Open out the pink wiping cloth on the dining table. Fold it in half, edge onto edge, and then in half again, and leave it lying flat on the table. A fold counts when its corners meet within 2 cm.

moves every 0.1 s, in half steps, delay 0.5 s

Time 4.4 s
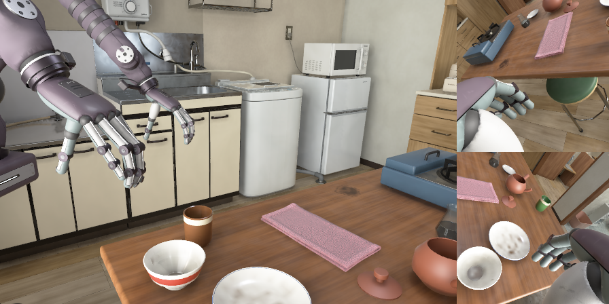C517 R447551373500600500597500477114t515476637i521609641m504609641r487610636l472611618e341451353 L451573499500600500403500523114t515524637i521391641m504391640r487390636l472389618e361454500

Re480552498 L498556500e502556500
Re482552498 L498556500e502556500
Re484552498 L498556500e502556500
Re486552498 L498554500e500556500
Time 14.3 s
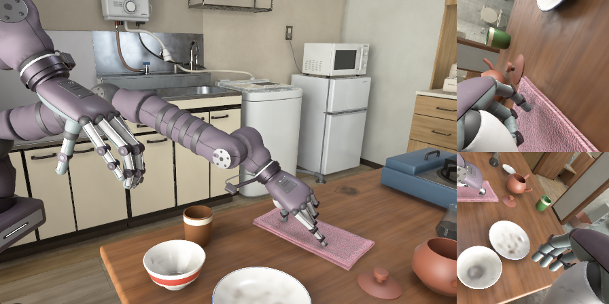C517 R446551373500600500597500477114t515476637i521609641m504609641r487610636l472611618e331482351 L543607428545586524450502586081t519524637i515391640m506465580r491468570l478469563e420538462

L484498496482464514500
L487498494480464514500
L488498497481464512500
L490498497481464512500t502500500
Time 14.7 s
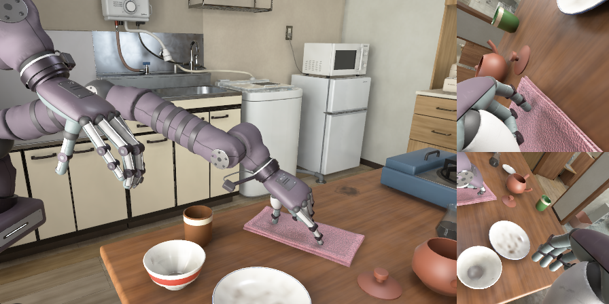C517 R446551373500600500597500477114t515476637i521609641m504609641r487610636l472611618e331482351 L539607427531592525433503574080t519523637i515391641m506465580r491468570l478469563e419536457

L493498495481466510500
L494498495479466510500
L498498498479464508500
L500498498477464507500
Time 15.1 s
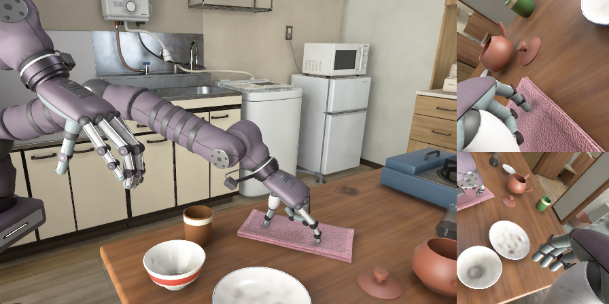C517 R446551373500600500597500477114t515476637i521609641m504609641r487610636l472611618e331482351 L536607426518596520419503559081t518524637i515391641m506465580r491468570l478469563e418535454

L500498496477464505500
L502498496477466505500
L504498496477464503500
L506498497477464503500
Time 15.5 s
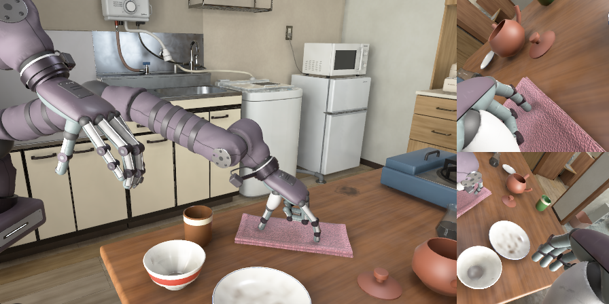C517 R446551373500600500597500477114t515476637i521609641m504609641r487610636l472611618e331482351 L534607425509599512409503541081t519524637i515391641m506465580r491468570l478469563e418536451

L508498497478464501500
L511498495478466500500t501499501
L513498495478466498500
L513500493476464497500
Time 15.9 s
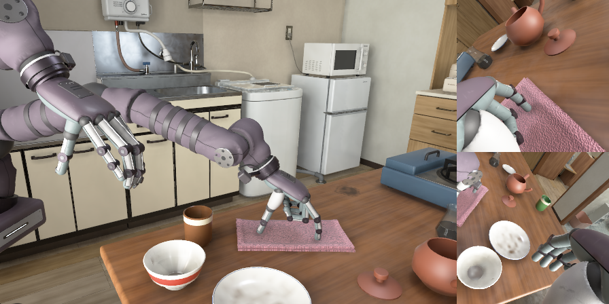C517 R446551373500600500597500477114t515476637i521609641m504609641r487610636l472611618e331482351 L534607424503600500402503522082t519525637i515392641m506465580r491468570l478469563e418537450

L515500494476464497500t498499500
L515500496476464495500t497499500
L517500496478466496500t497499500
L517500496479466494500
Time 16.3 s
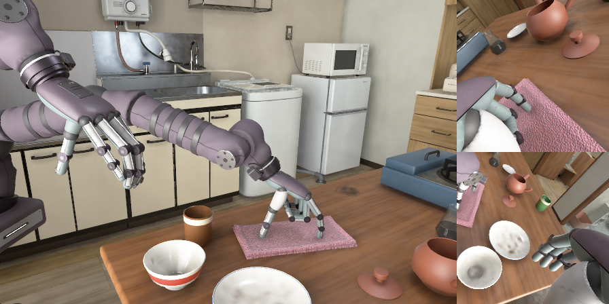C517 R446551373500600500597500477114t515476637i521609641m504609641r487610636l472611618e331482351 L536607422503599488400503502081t520525637i515392641m506465580r491468570l478469563e418538448

L517500494479466494500t501499500
L515498494479466492500
L510490497485474492500
L504484496
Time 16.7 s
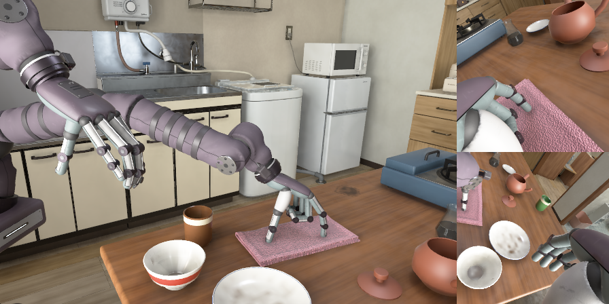C517 R446551373500600500597500477114t515476637i521609641m504609641r487610636l472611618e331482351 L539607421508597476402503481081t518524637i515392641m506465580r491468570l478469563e418540446

L502484500
Lt498501500
hold
hold
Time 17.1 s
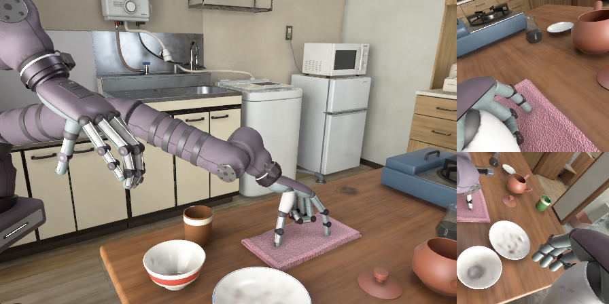C517 R446551373500600500597500477114t515476637i521609641m504609641r487610636l472611618e331482351 L542607419516593467407503462080t518523637i515392641m506465580r491468570l478469563e417541442

Lt499500500
hold
L496496500t499495502i500503500
L494484495508516497500t499482502i500512500
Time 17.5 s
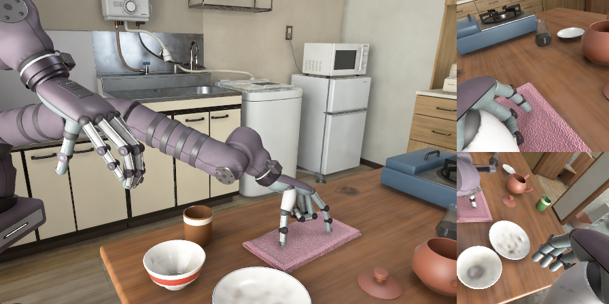C517 R446551373500600500597500477114t515476637i521609641m504609641r487610636l472611618e331482351 L543605419520591465410503456080t518523637i515392641m506465580r491468570l478469563e417541441

L493468489521536494500i500512500
L488456479531554489500i500512500
L484454468538564488500t501490499i500512500
L475462457540566488500t500489500i500512500
L470468448540568488500t500488500i500512500
L463476439540568488500t500490500i500512500
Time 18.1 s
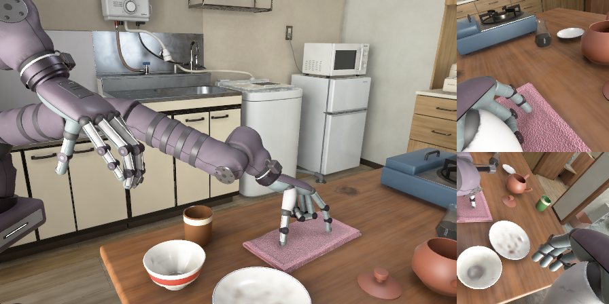C517 R446551373500600500597500477114t515476637i521609641m504609641r487610636l472611618e331482351 L543605419520591465409504458072t515518640i515396641m506465580r491468570l478469563e417540441

L459482435538568488500t500492500i500512500
L459492433538568486500t500499500i500504499m500500499l500500499
L459498435538568486500t500507500i500501500m501500500
L461506437538568488500t500503500i500502500
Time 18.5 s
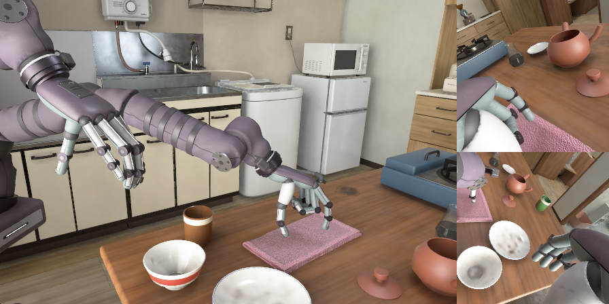C517 R446551373500600500597500477114t515476637i521609641m504609641r487610636l472611618e331482351 L541599415516596477401514490046t515500639i515413641m506465580r491468570l478469563e416535444

L462512441538568488500t500499500m500500501
L467520452538564488500l500500501
L472528461536560488500t500496500
L481522474527546491500t500494500i500506499m500500499l500499500
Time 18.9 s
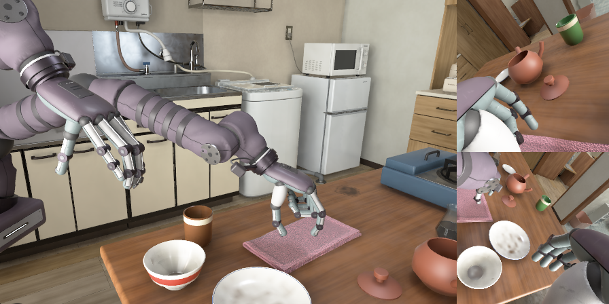C517 R446551373500600500597500477114t515476637i521609641m504609641r487610636l472611618e331482351 L535596406517598493407518531029t515490640i515426640m506465580r491468570l478469563e414531446

L487514486t500501500i499500500m500500499
Lt500497500i500504500l500500499
Lt500499500i500496501l500501500
Lt500499500m500500501
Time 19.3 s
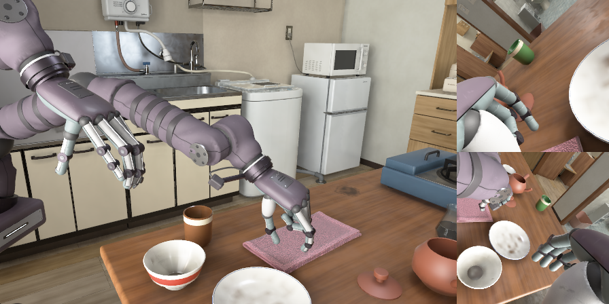C517 R446551373500600500597500477114t515476637i521609641m504609641r487610636l472611618e331482351 L530598396524597507427513567030t515492640i515428640m507465580r491468570l478469562e415531447

Li500497500
L498504502t500495500i500505500
L498518502t500495500
L498532504t500495500i500505500
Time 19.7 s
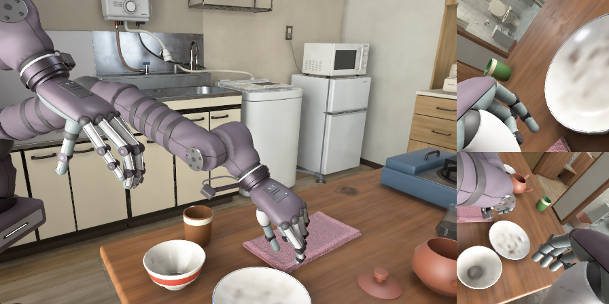C517 R446551373500600500597500477114t515476637i521609641m504609641r487610636l472611618e331482351 L528601393529595513442507581026t515489640i515431640m507465579r491468570l478468562e416533447

L498536504t500496500i500505500
L498530504498500500500t500496500i500505500
L495516506t500496500i500505500
L493508507t500496500i500505500
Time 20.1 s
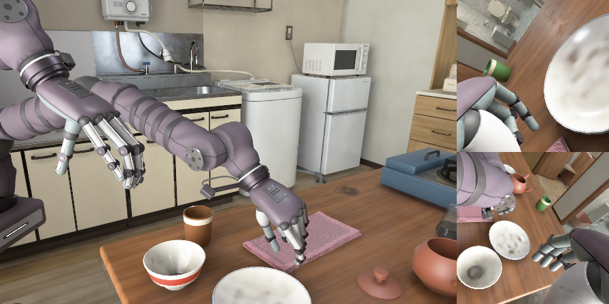C517 R446551373500600500597500477114t515476637i521609641m504609641r487610636l472611618e331482351 L528601393529595513442507581023t515486640i515431641m507465580r491468570l478469562e416533447

L493504507t500496500i500505500
L493504509t501496500i500506500
L493504509t501496500i500506500
L493504511t501496500i500506500
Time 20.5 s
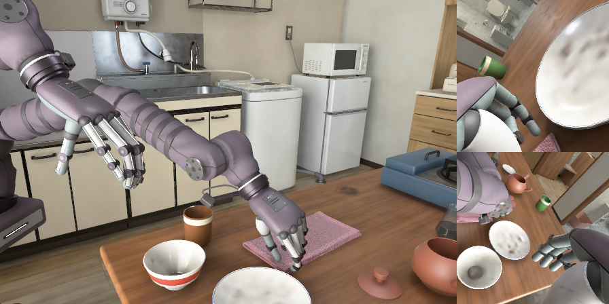C517 R446551373500600500597500477114t515476637i521609641m504609641r487610636l472611618e331482351 L528606394529595513442507581016t515481640i515437641m507465580r491468570l478469562e416534447

L491504509t501496500i500506499
L493504509t501497500i500506499
L491504509t501497501i500506500
L493504509t501497500
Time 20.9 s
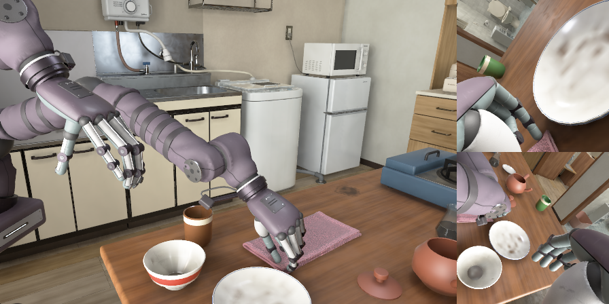C517 R446551373500600500597500477114t515476637i521609641m504609641r487610636l472611618e331482351 L527607395529595512442508581008t514477639i515442641m507465580r491468570l478469562e416533448

Lt500497501i500506500
L493498507t501496500i501507499
L490478513t500495500i500503499
L484456520500498502500t501493499
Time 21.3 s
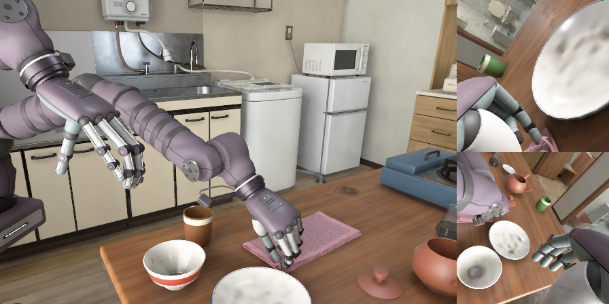C517 R446551373500600500597500477114t515476637i521609641m504609641r487610636l472611618e331482351 L526607396529595512442508581000t515471639i515449641m507465580r491468570l478469562e416531449

L478428530497496506500t501491497i502512495m500500499
L472412537495492509500t503480493i505524488m500500496r500499497l500499498
L467410547492490513500t504471488i507533481r500500496l500500497
L459416556492488515500t504468487i507533480m500500496r500500496l500500497
